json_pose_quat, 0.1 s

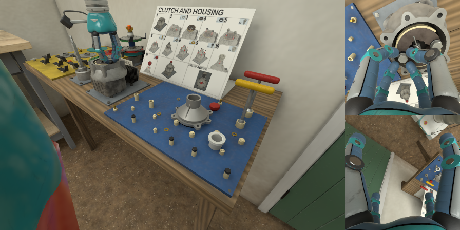R 383 -249 1301, 0 0 -100, 0 100 0, 126, tips 0 -73 123, 72 0 123, 0 72 123, -72 0 123. L 332 582 935, 0 1 -100, -52 85 1, 20, tips 0 17 123, 17 0 124, 0 -17 124, -17 0 123. Base. Head 47 37. Camera 135 64 1089, 54 58 -61, 73 -68 0
{"right": {"position": [0.383, -0.249, 1.301], "rotation": [0.001, 0.000, -1.000, 0.000], "gripper": 0.126, "thumb": [0.000, -0.073, 0.123], "index": [0.072, 0.000, 0.123], "middle": [0.000, 0.072, 0.123], "ring": [-0.072, 0.000, 0.123]}, "left": {"position": [0.332, 0.582, 0.935], "rotation": [0.002, -0.271, 0.963, 0.006], "gripper": 0.020, "thumb": [0.000, 0.017, 0.123], "index": [0.017, 0.000, 0.124], "middle": [0.000, -0.017, 0.124], "ring": [-0.017, 0.000, 0.123]}, "base": [0.000, 0.000, 0.000], "head": [0.823, 0.653]}

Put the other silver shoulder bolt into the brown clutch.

{"left": {"position": [0.332, 0.583, 0.933], "rotation": [0.001, -0.410, 0.912, 0.006], "middle": [0.000, -0.016, 0.123]}, "head": [0.822, 0.652]}
